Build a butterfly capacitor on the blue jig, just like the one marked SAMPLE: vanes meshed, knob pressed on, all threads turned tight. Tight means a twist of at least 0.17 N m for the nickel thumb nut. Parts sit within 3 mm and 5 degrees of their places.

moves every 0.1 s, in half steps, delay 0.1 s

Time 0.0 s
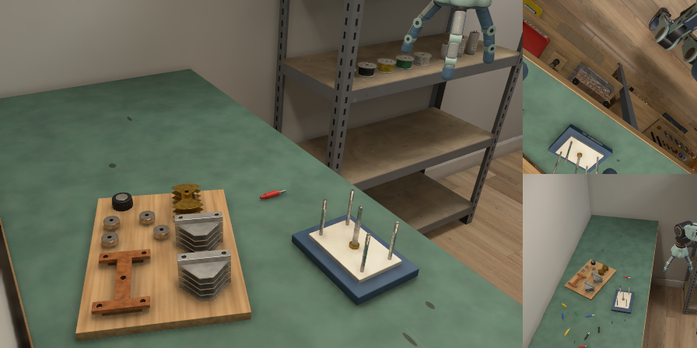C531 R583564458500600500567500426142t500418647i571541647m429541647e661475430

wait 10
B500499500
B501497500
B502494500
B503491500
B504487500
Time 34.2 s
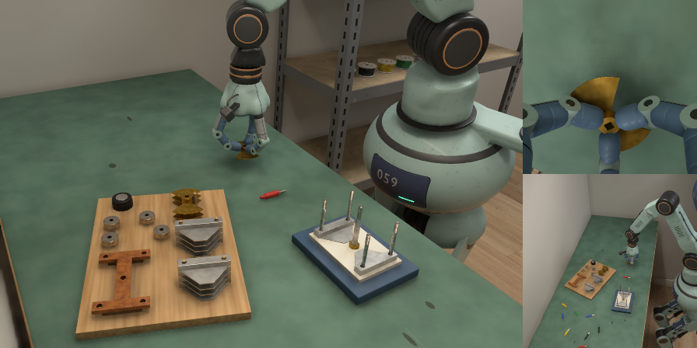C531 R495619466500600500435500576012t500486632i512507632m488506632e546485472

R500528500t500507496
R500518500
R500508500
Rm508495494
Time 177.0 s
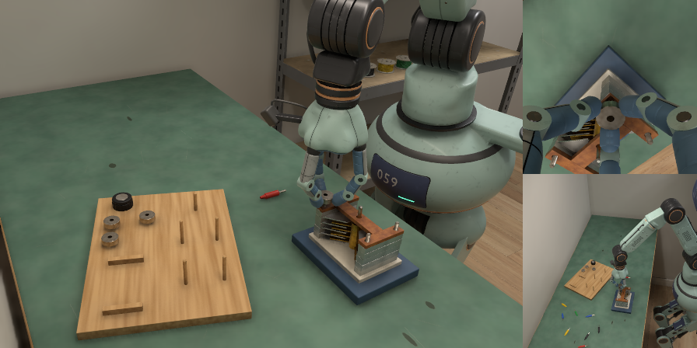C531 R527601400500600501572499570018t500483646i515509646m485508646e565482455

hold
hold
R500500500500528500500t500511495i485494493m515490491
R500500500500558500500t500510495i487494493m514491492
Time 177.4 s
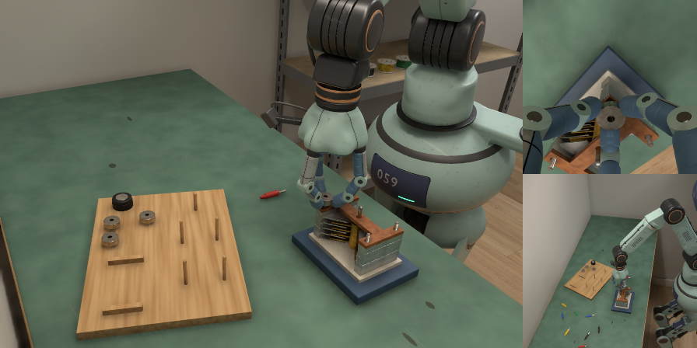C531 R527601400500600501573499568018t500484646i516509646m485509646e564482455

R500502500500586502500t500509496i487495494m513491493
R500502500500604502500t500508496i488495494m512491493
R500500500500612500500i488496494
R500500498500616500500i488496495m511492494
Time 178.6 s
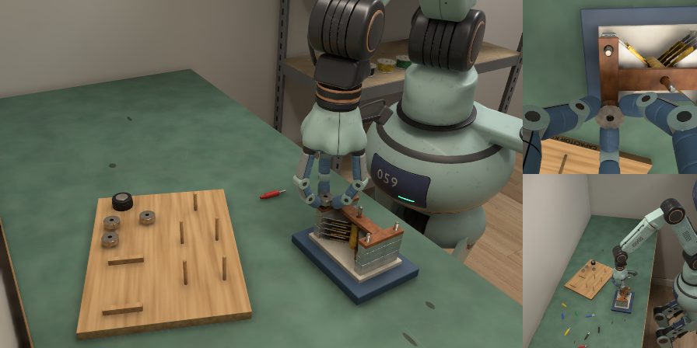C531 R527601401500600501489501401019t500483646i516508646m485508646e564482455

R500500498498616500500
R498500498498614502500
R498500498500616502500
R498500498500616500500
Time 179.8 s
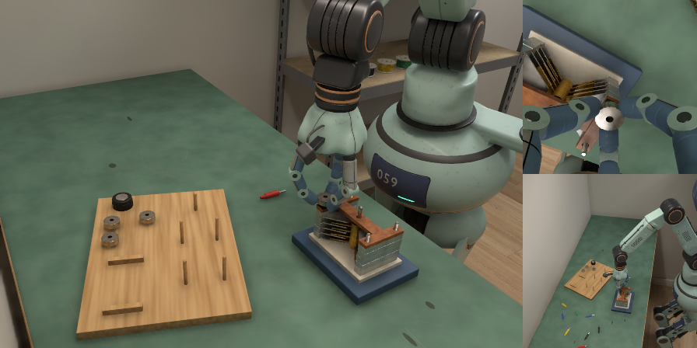C531 R527601400500600501459499591019t500483646i515509646m484508647e564482455

R498500498500614500500
R500500500500608500500
R500500500500568502500
R500500500500524502500
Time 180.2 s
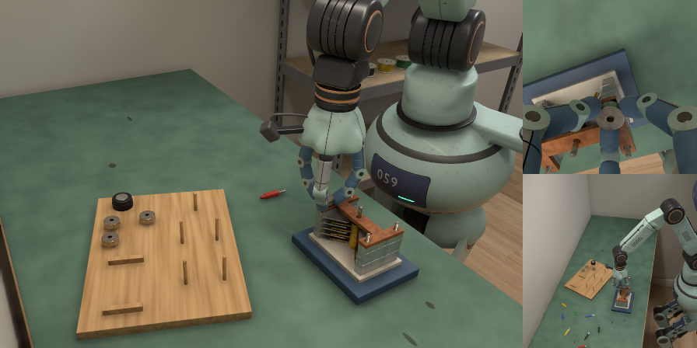C531 R527601400500600501537499593019t500483646i515509646m485509647e564482455

hold
hold
R500498500500494500500t500505498i493497497m509494496
R500498500500490500500t500502499i498499499m503498499
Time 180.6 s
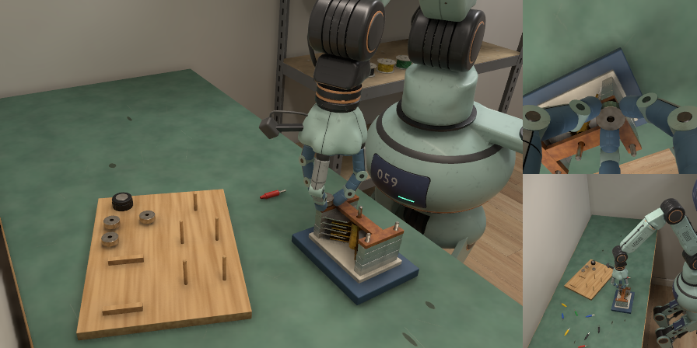C531 R527601400500600501541499591019t500483646i515509646m485509647e564482455

R500498500500486500500t500499500i501500500m499501500
R500496500500474500500t500497500i503501500m497502500
R500498502500438500500t500496500i503502500
R500500502500402500500
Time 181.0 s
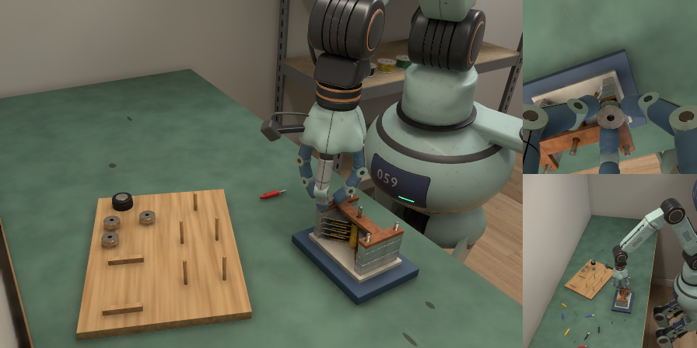C531 R527601400500600501523499597024t500481646i517510646m482510647e564482455

R500500500500386500500m498502500
R500500500500382500500t500499500i501500500
R500500500500382498500t500499500i501500500
R500500500500382498500
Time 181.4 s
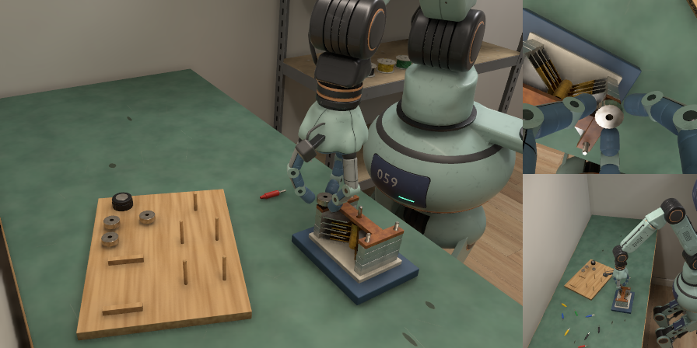C531 R527601400499600500442499581029t500478646i519511646m480512647e565482455

R500500500500382500500t500499501
R500500500500382500500
R500500500500384500500i501500500
R500500500500384500500
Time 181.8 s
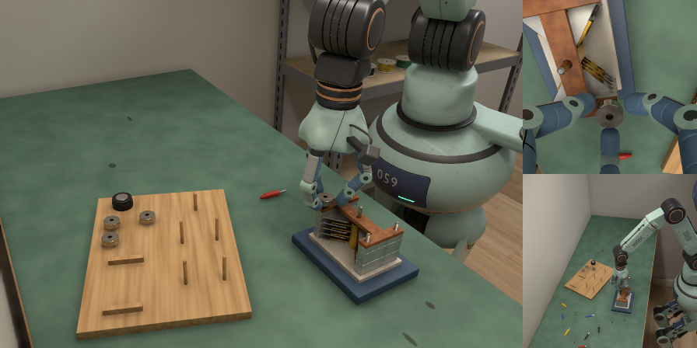C531 R527601400500600500400500505030t500477647i520511646m480512647e565482455

R500500502500380500500
R500500502500380500500
R500500500500382500500
R500500500500380500500
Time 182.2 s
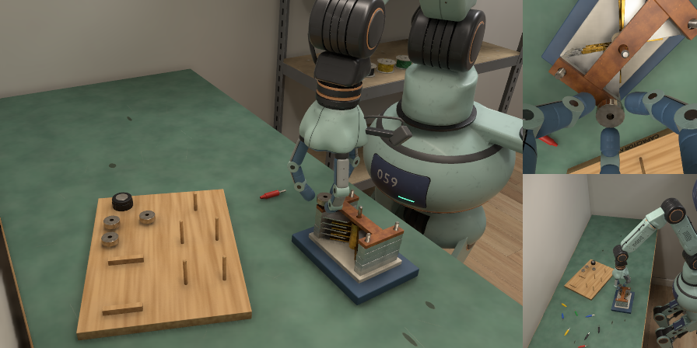C531 R527601401500600500434500425031t500477647i520511646m480512647e565482456

R500500500500382500500
R500500500500380500500
R500500500500380500500
R500500500500384500500
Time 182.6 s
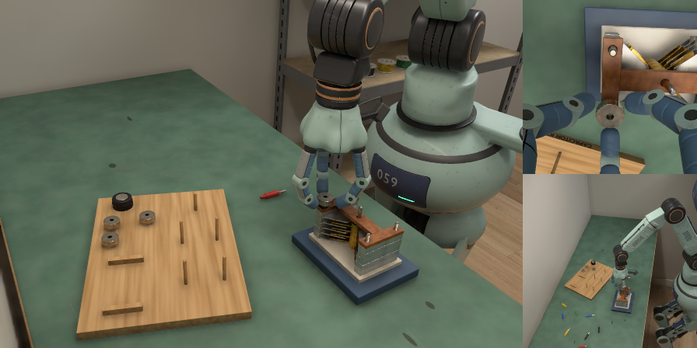C531 R527601401500600500518499402031t500477647i520511646m480512647e565482456

R500500500500382502500
R500500500500382502500
R500500500500382500500
R500500500500382500500
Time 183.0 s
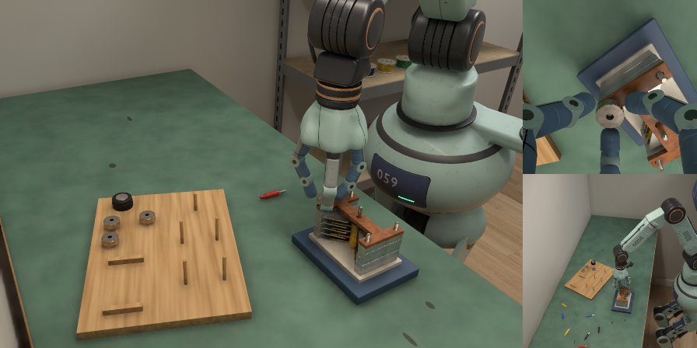C531 R527601401500600500588500452031t500477647i520511646m480512647e565482456

R500500500500380500500
R500500500500380500500
R500500500500382500500
R500500500500388502500
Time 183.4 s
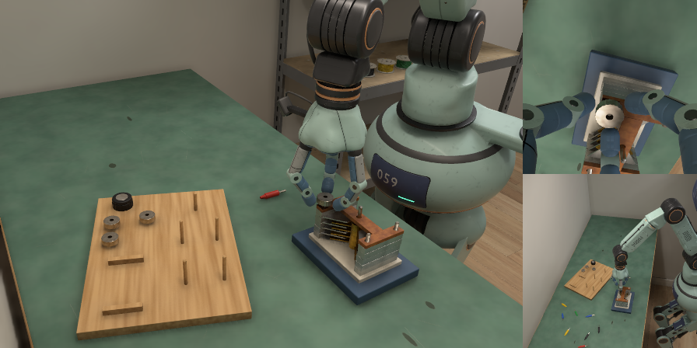C531 R527601401500600500592499539031t500477647i520511646m480512647e564482455

R500500500498434500500
R500500500498478500500
R500500500500496500500
hold
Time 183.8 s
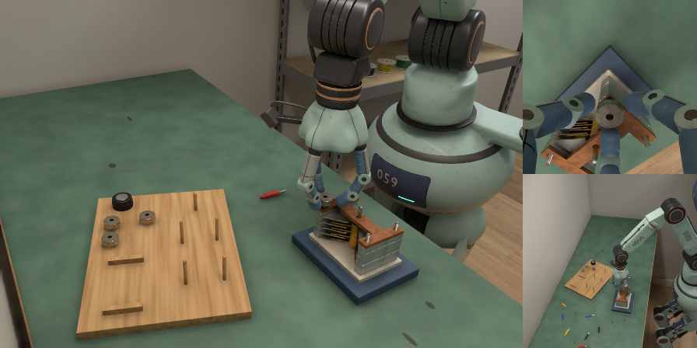C531 R527601401500600500568500573031t500477647i520511646m480512647e565482456

hold
R500502498500504500500t500506500i496498501m505497500
R500502498500510500500
R500502498500516500500t500506500i496498500m505497500
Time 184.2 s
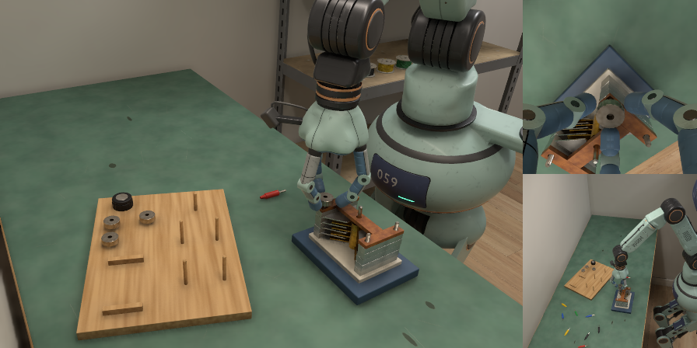C531 R527601400500600500570500572027t500480647i519511647m482511647e565482455

R500500500500526500500t500506499i494497499m505497499
R500500500500562500500t500502499i497499499m502499499
R500500500500600500500t500505498i493497497m506496497
R500500502500616500500t500508496i489495495m509494495
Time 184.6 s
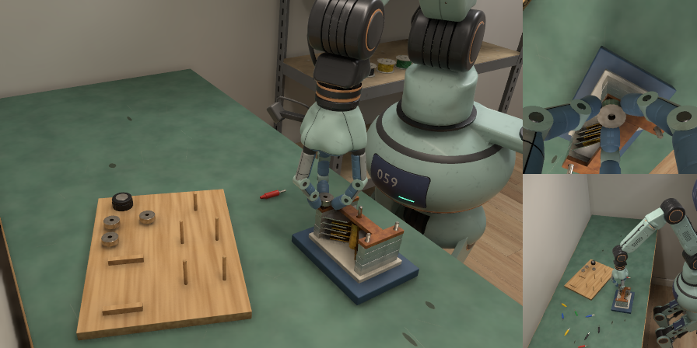C531 R527601400500600500590500543021t500483647i517509647m484509647e564482455

R500500502500618500500t500510495i487493493m511493494
R500500500500618500500
R500500500500618500500i488494494
R502498500500618498500
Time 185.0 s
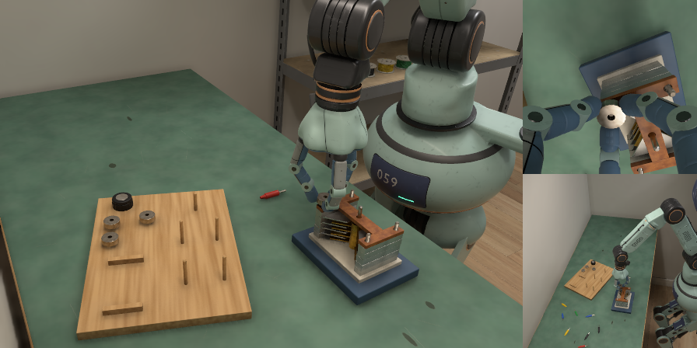C531 R527601400500600500590500456018t500484647i516509647m485508646e564482455

R502498500500618498500
R502500500500620500500
R502498500500616500500
R502498498500620498500
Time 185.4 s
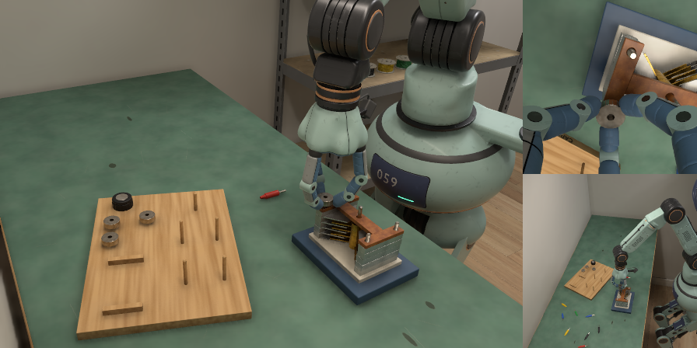C531 R527601401499600500521500402019t500483647i516508647m485508646e564482455

R502498498500618498500
R502498498500618500500
R502498498500618500500m511496495
R500498498500618500500
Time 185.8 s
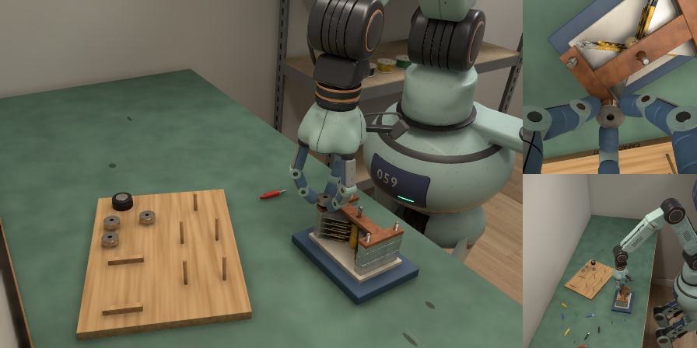C531 R527601401500600500437500423019t500483647i516509647m485508646e564482455

R499498496500618500500
R499498496500618500500
R499498496498618500500
R499498496498618500500
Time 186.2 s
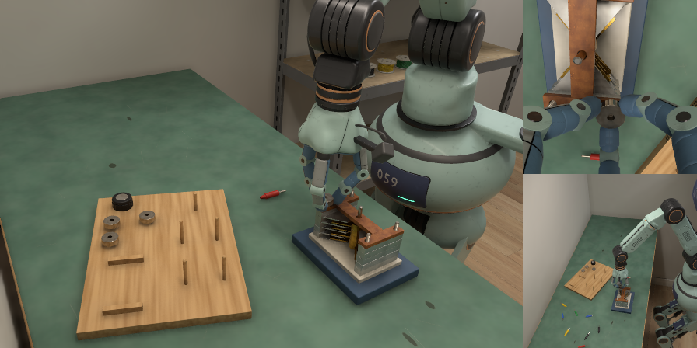C531 R527601401500600501400500501019t500483647i516509647m485508646e564482455

R498498498500618500500
R498498498500620500500
R498498498500620500500
R498498498500620500500
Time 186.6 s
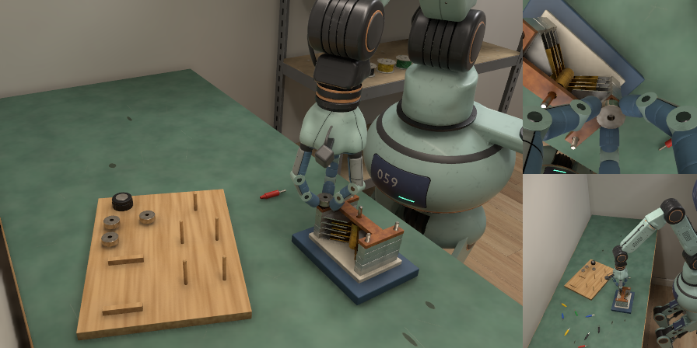C531 R527601401500600500439500579019t500483646i516509647m485508646e564482455

R498498498500618502500
R498498498500618502500
R498498500500608500500
R498498500500570500500
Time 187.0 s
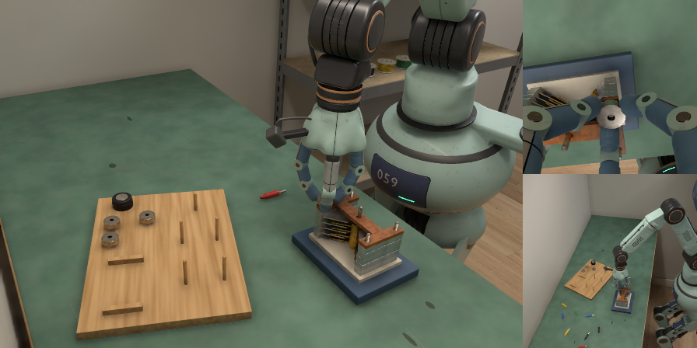C531 R527601400500600500523500597019t500483646i516509647m485508646e564482455

hold
R498498500500504500500
hold
Rt500507497i492495496m509496496
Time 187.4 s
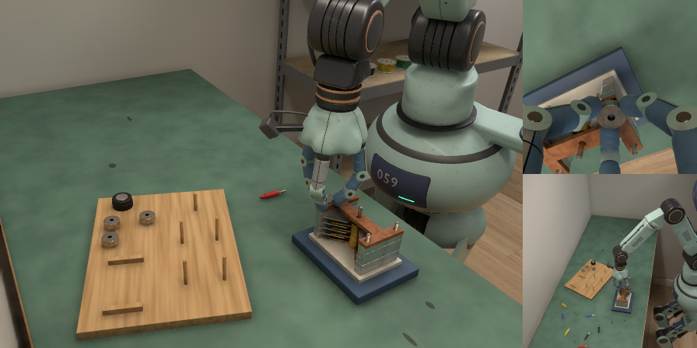C531 R527601400500600500542500591019t500484646i516509647m485508647e564482455

R500496500500494500500t500502499i497498499m503499499
R500496500500490500500t500499500i501500500m499501500
R498496500500484500500t500497500i502501500m497502500
R498498500500472502500t500495500i504502500m496503500
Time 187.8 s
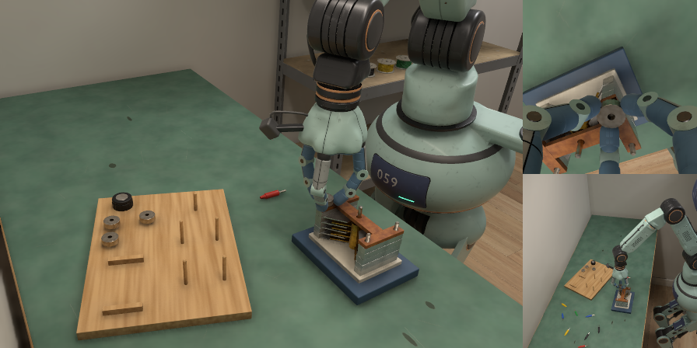C531 R527601400500600500538500593022t500482647i517510647m483509647e564482455

R500500500498438502500t500494499i504503499m496503499
R500500502500402500500t500496500i502502500
R500500502500384500500m499501500
R500500500500384500500
